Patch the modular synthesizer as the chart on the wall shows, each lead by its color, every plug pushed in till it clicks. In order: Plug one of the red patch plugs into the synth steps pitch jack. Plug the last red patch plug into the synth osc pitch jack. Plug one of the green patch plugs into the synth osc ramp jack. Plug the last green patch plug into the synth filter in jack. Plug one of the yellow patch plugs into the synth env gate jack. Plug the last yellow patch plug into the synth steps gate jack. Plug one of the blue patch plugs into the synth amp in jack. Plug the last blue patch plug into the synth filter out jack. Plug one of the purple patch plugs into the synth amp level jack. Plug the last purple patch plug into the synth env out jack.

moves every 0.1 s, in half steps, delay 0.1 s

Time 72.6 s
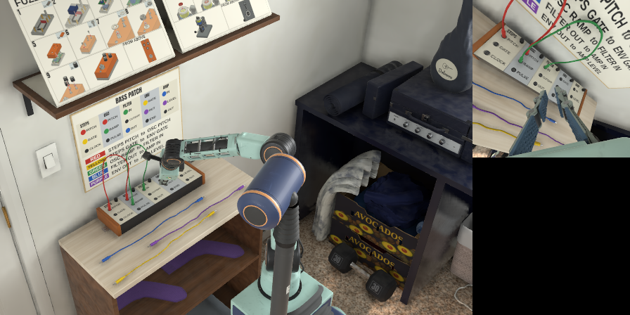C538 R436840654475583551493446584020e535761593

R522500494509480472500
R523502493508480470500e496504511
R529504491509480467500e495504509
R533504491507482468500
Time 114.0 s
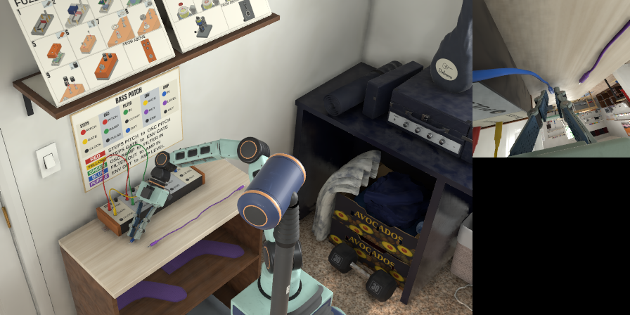C538 R412875617461565435586500449017e518798640

R500502500500500500483
hold
hold
hold
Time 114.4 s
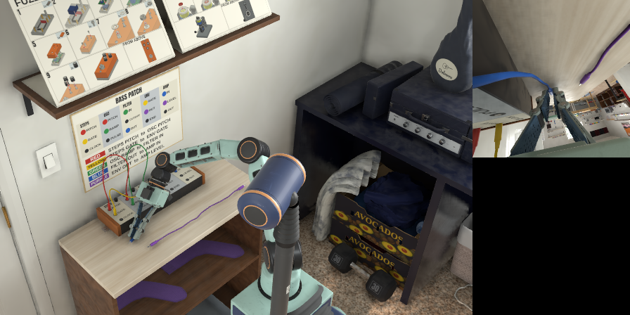C538 R412876617461565435586501449010e518798640

hold
hold
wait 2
R503482505503498501500
R504464509505496506500e513486496
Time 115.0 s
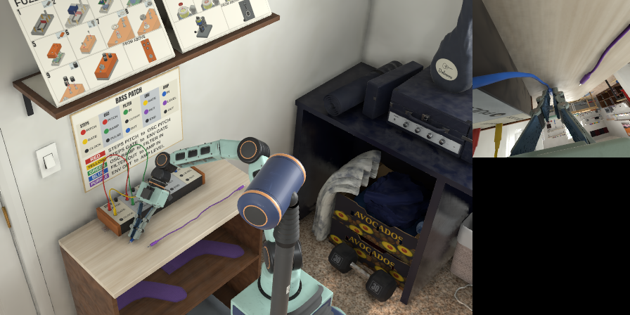C538 R412876617461565435586501449009e518799640

R504458509513492514500e521480492
R503466510520488519500
R503470510524486522500
R504472509526484521500
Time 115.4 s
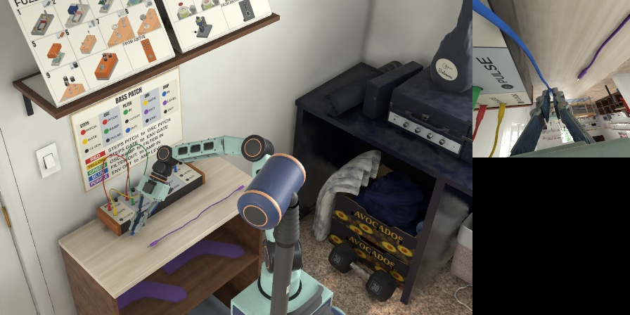C538 R413868619459568439588513455009e522794638

R503474512526482521500
R504474513527482520500
R504472513527482518500
R506472513528482517500
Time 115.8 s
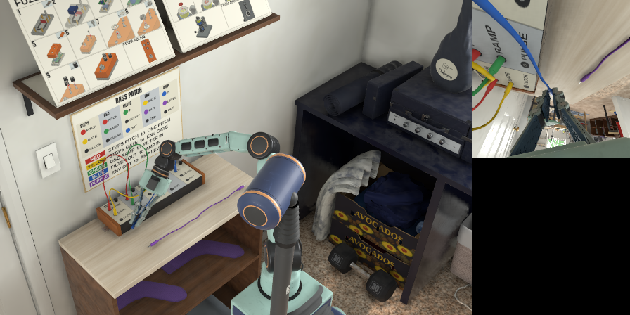C538 R414862622455572448589535471009e527788635

R505474515528480517500
R506474517528480517500e523484489
R506474517527480516500e523486489
R509474518529480515500e522482485
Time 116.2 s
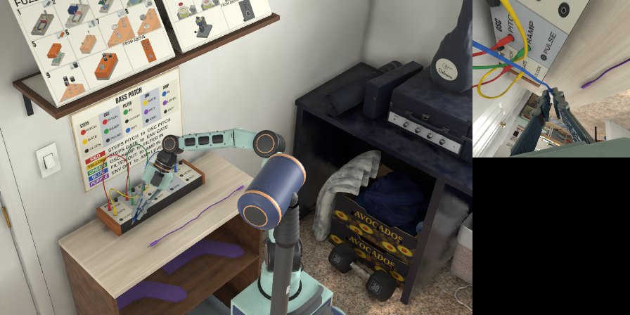C538 R415856625452577457586550493009e531784631

R509474520530480512500
R509476523530480512500
R509476523530480512500
R512478525530480512500
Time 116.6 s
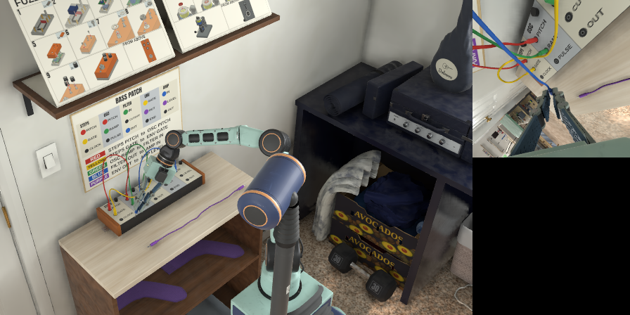C538 R417850629450580468580557518009e535780627

R512478525531482509500
R513480527531482509500
R514480529533482509500
R515484531535484508500
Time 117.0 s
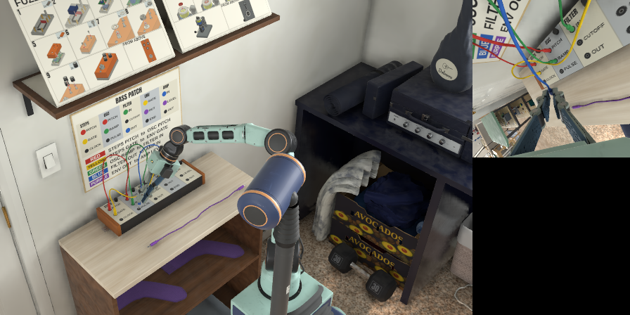C538 R420845635447582480571556543009e540776623

R516488532535486508500e525482475
R518490533536488505500e525482473
R521494534537492504500
R519500531537494502500
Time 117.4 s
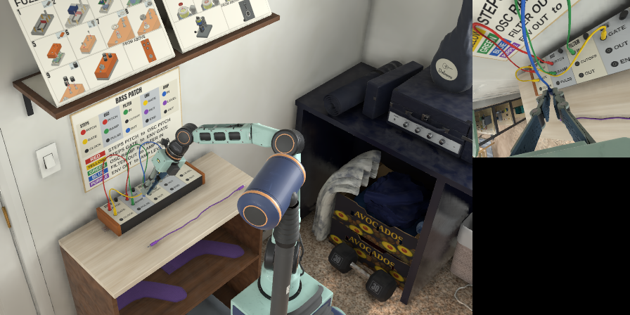C538 R423842642444583496563545563009e545772617

R517506527537498502500
R516512528538500500500
R513516523539504497500
R512522521539506494500
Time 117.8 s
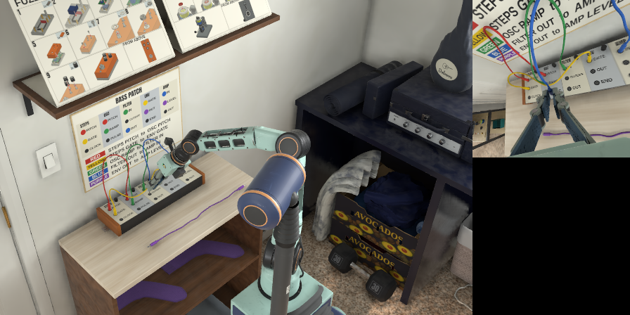C538 R427844649443580521561524576009e545763601

R510528515536506492500
R509530514529508491500
R505532511515506495500
R503532507506502499500
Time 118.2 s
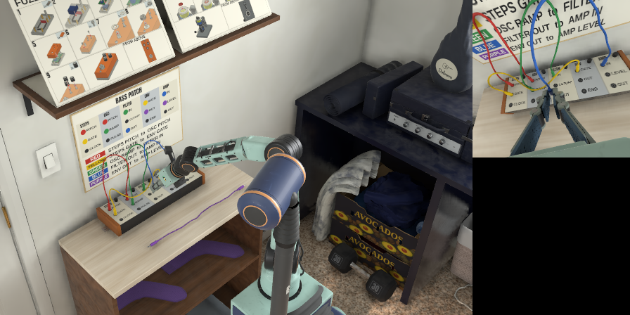C538 R429849652448576540564504577009e537759589

R503524505
hold
hold
hold
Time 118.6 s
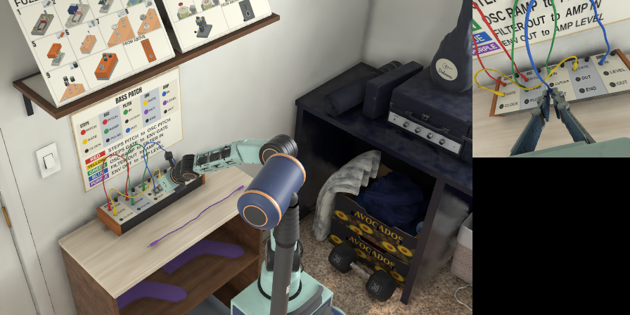C538 R429854652449575542565501576009e535760589

hold
R500508500
R500514500
R500514500
R500508500
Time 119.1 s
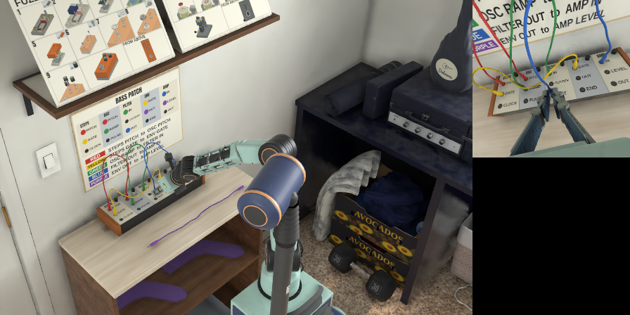C538 R429856652449575542565502576009e534760590

R500508500
R501510502
R500510500
R502512499
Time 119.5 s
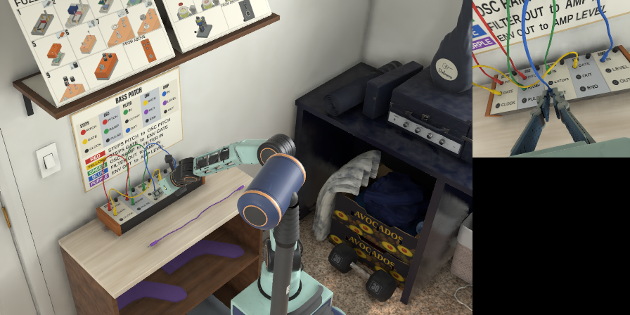C538 R429858652449575542565502576009e533760591

R503516501
R503518501498500496500
R503518501
R504518500496502497500
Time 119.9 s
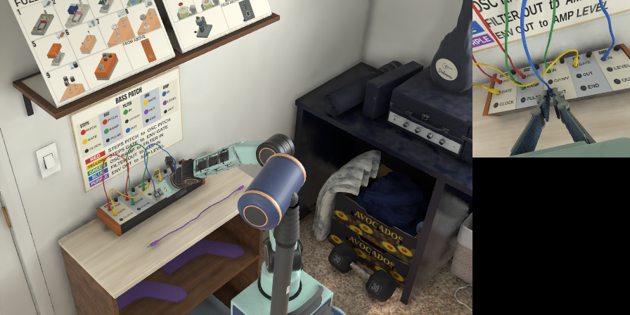C538 R429860652449575542564501576009e532760591

R504520500496502495500
R504522500
hold
hold
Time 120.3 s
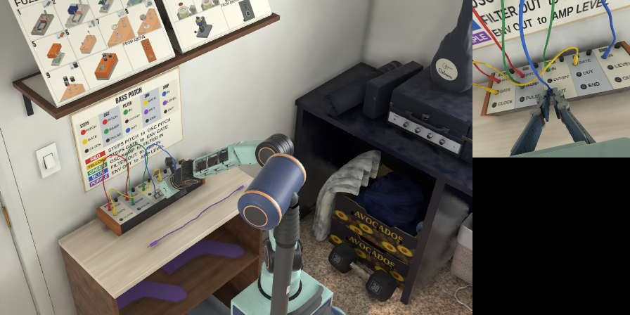C538 R429861652449575542565502576009e532761592

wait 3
R503508501499500498500
R500502500501500502510
R500500500501500502508
hold
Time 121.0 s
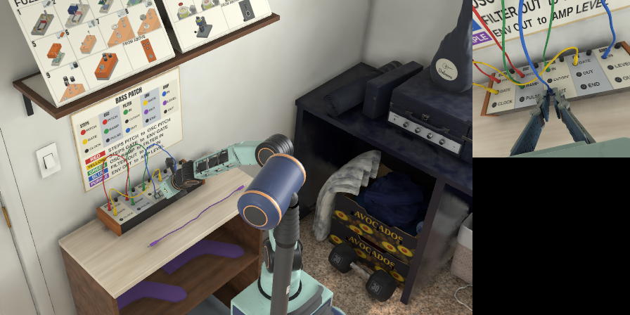C538 R429861652448574542565502576014e532760591

hold
hold
Re495498494
Re489498485
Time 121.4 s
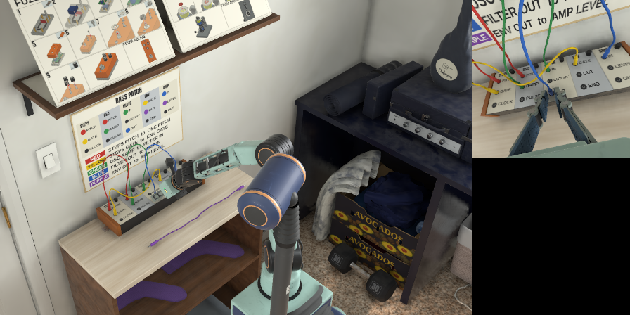C538 R429861652448575542565502576017e532760591

R500500500e487498482
Re487498482
R500500500
Re490498485
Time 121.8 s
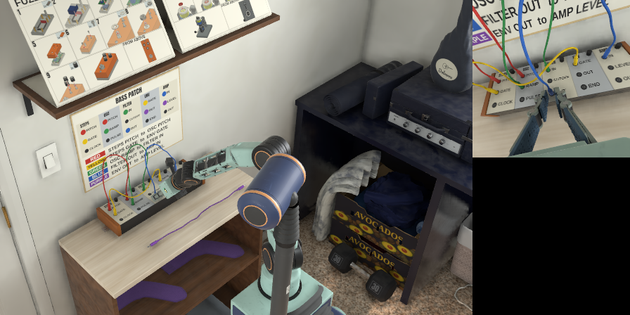C538 R429861652448574542565502576017e529760587

Re487498482
hold
Re491500486
R502498499
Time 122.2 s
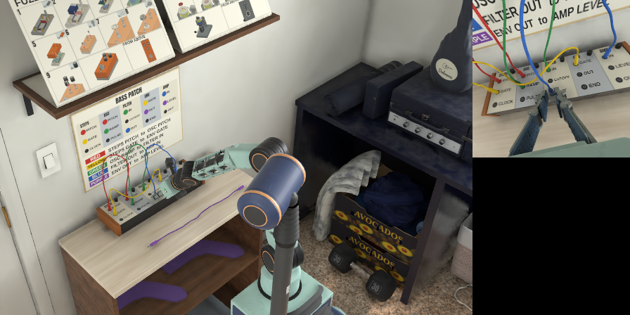C538 R430861653448574542565502576017e527759584

R507486488
R524470484
R534452473501498497500
R539442466504494494500
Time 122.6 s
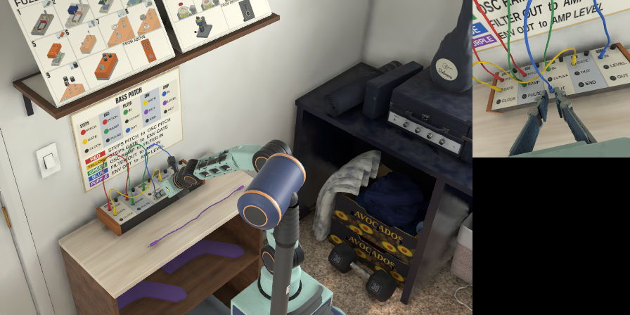C538 R434855649449574543565501576017e532758577

R539448470509488487500
R532460483513484481500
R518478491510488484500
Re508500503
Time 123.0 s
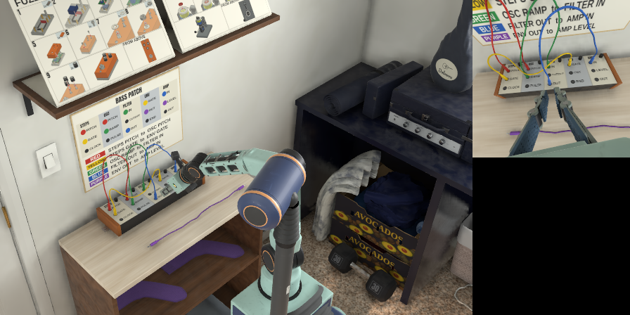C538 R440846645452576544558489581017e538757567

hold
R500500500501498497503
R512490501507490488500
R521482499512482479500
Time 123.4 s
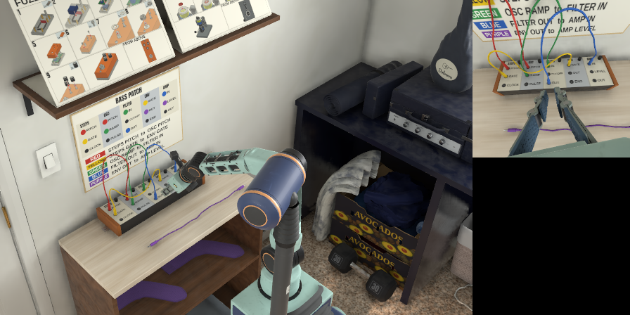C538 R441845644454577545555485582020e539757567

R526480499515478475500
R526484503517478474500
R526486508515478475500
R526490512512478474500
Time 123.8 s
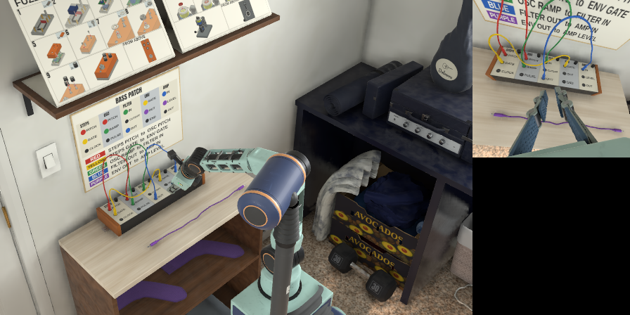C538 R446842645461579547537467587020e542757565

R528494517511476472500
R531498518511476472500
R534498519512478474500
R535498521512478474500
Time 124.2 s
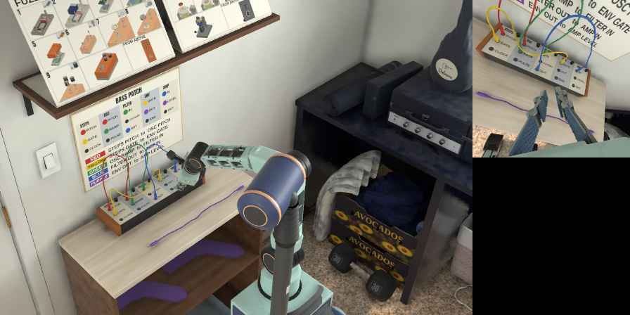C538 R453840648469582548514454588020e542757565

R535500523511478472500
R539502526509478472500
R542502527509478473500
R542502527509478473500
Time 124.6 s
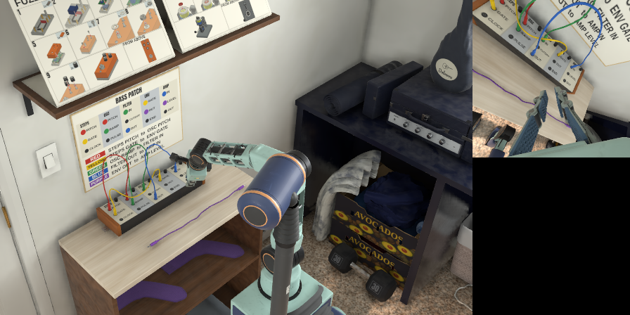C538 R461840654477584550489447584020e542757565

R544504528509478472500
R547506529508480470500
R548508530509480469500
R550508531509482469500
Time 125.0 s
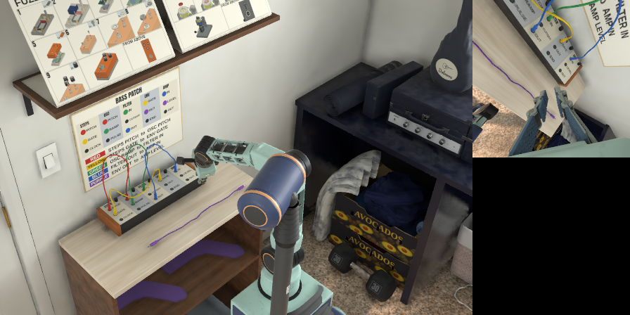C538 R470841660487584553464447577020e542757566

R552512530509484467500
R552514530507486468500
R553518532506488466500
R551522533506490466500
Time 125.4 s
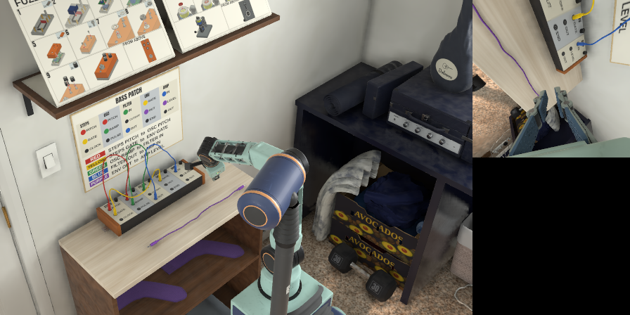C538 R482844666501582557443454568020e540757568

R549526532507494463500
R545528529504496463500
R540530528502498463500
R535534527501502464500
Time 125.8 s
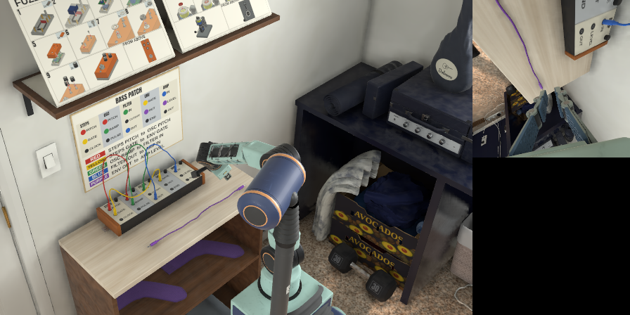C538 R492850673520578560429469564020e535757575

R529536524498504463500
R526540521498504463500
R520544519496506469500
R519550516495506476500
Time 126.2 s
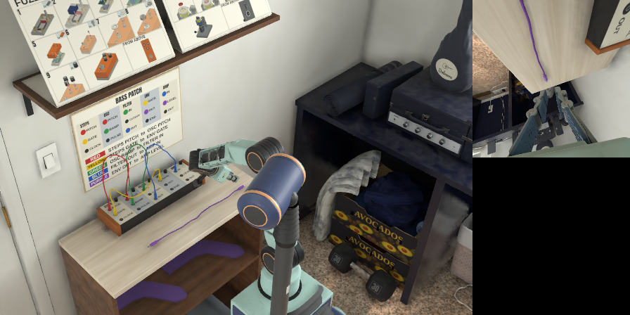C538 R498859678541570558425490566020e525760586

R513546514498502486500
R510536506
R504518503500500500500
hold
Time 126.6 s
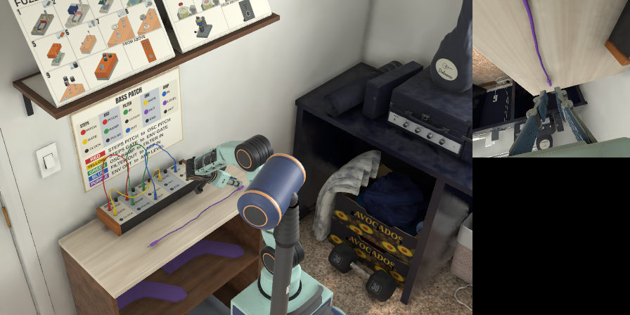C538 R501868681549567555426498568020e517765595

R500500500
hold
hold
R501500502500500500497
R511508513500504500500
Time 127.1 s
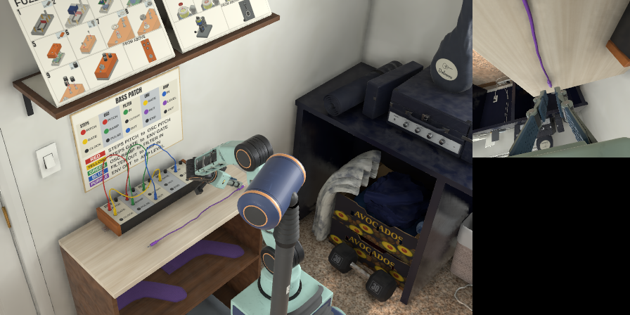C538 R501868681549568555426498568020e517765596

R522518523500506500500
R518528520500506500500
R510532511
R502530504
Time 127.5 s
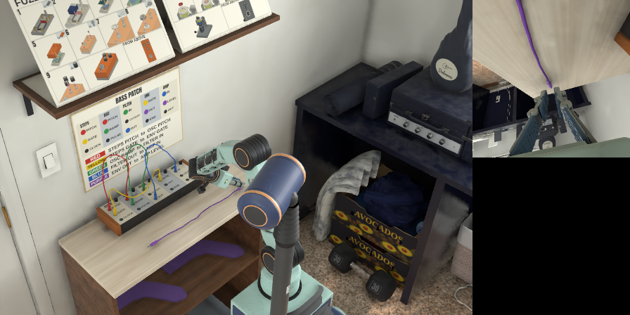C538 R504872684551568553429498570017e515767599

R502522499
R500512500
hold
hold
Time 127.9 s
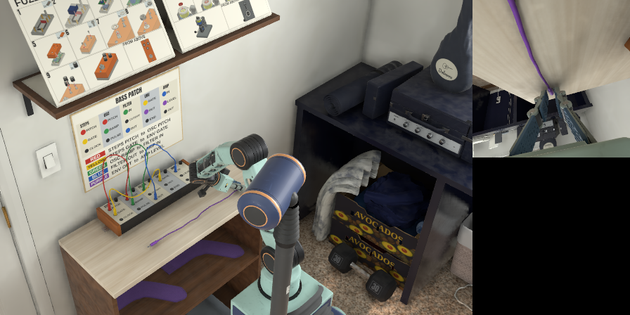C538 R505876685551567553429498571017e513768601

R500506500498500501483
hold
hold
hold
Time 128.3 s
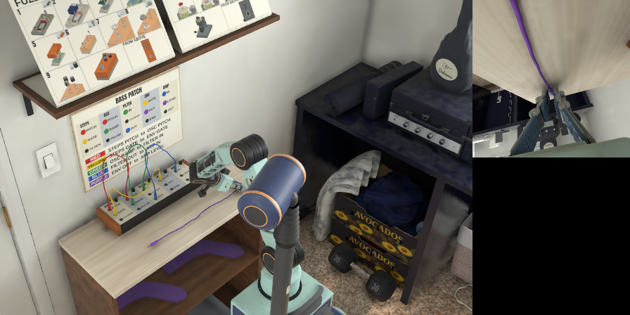C538 R505876684551568553429498571010e513768601

hold
hold
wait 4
R492486502502500504500
R487470502503504507500
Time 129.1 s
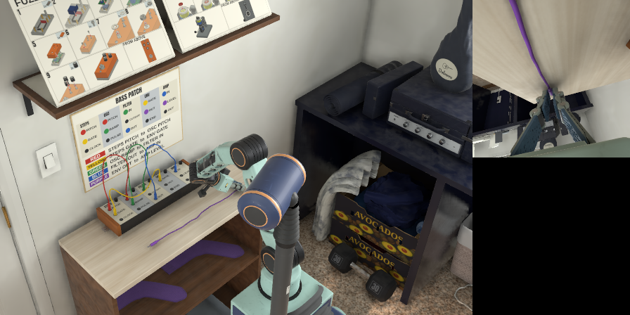C538 R505876685551567553429498571009e513768601

R487462500507510514500
R486466502512514521500
R486470502515516526500
R486472502514518529500
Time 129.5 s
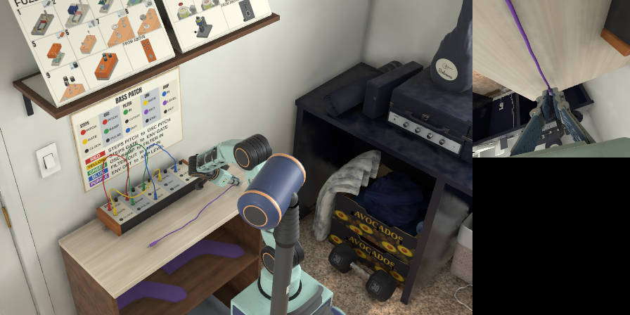C538 R502868685547570554436485575009e517765596

R485474501512520530500
R483474501512520530500
R481474502512520530500
R481474502512520530500
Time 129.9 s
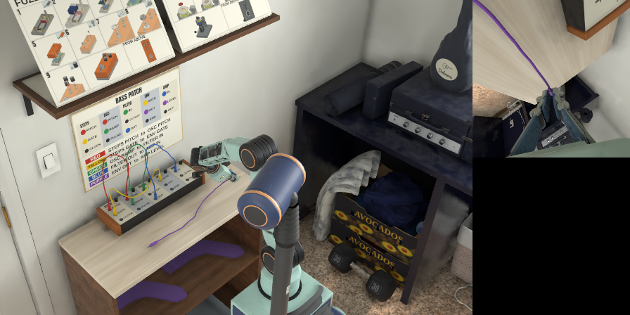C538 R499863685540574554451467581009e521763593

R479474503509520529500
R477474502509520529500
R477476502509522529500
R474476501508522530500
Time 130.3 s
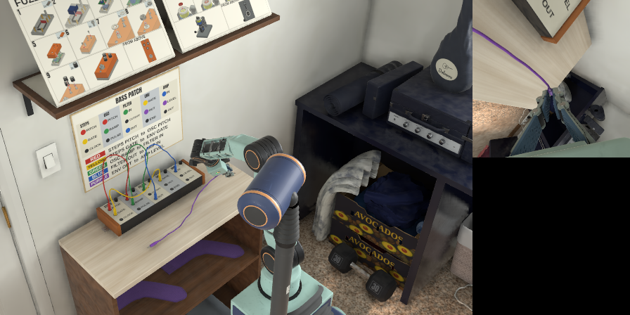C538 R494857686531578555472452583009e524761590

R472474502508522530500
R472476502508522530500
R469478504506522531500
R468478502503522530500
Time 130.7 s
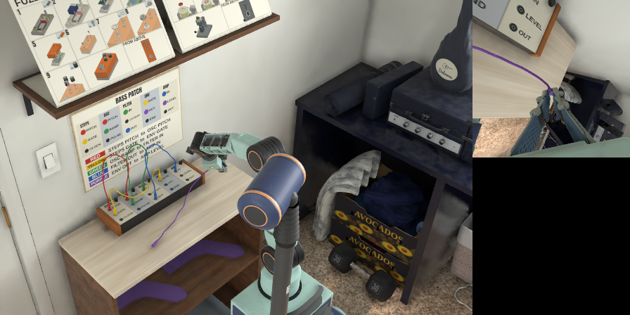C538 R488852686522580555498444583009e526760587

R466478503503522530500
R465480501506520531500
R461480501506520531500
R461482501503520530500
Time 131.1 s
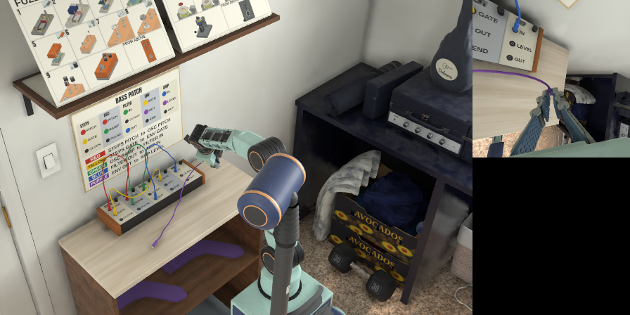C538 R481847687513583554525444579009e527760586

R456486501502520532500
R456488501502518532500
R455490499502516532500
R453494500501514535500
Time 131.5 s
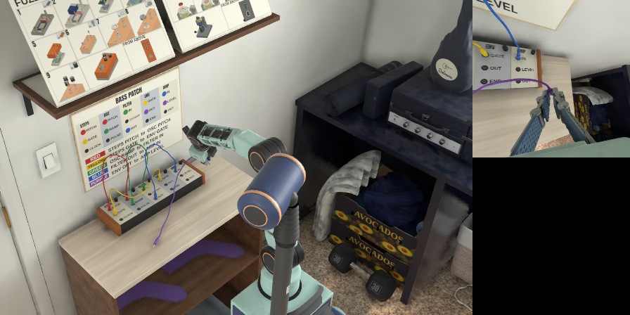C538 R472843687501583555549451573009e527760585

R453498500499512536500
R455500499499510536500
R458506500498508537500
R460512499496506537500
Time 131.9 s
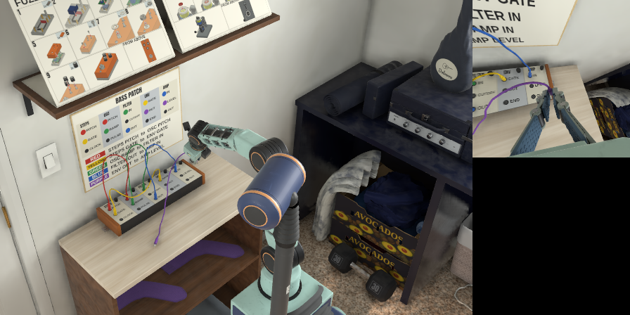C538 R460843687483581556568469567009e528759585

R464518499494502538500
R469522499493500537500
R474528501491498533500
R477534502491498528500
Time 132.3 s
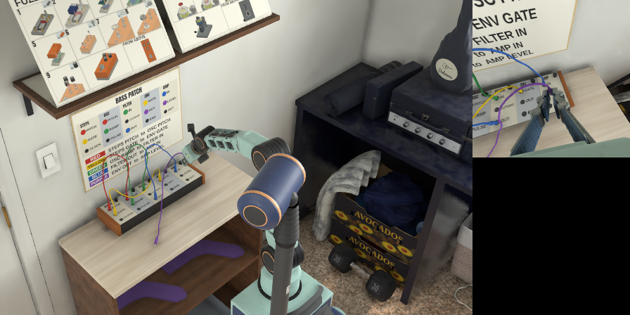C538 R453847687462576552575492566009e530760587

R483536501494498516500
R489534501
R495522498
hold
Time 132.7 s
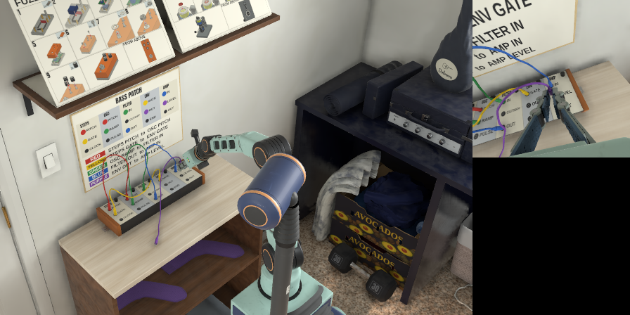C538 R450854688454574549574501567009e529761591

hold
hold
hold
R502504504502500499500
R504508505504500498500
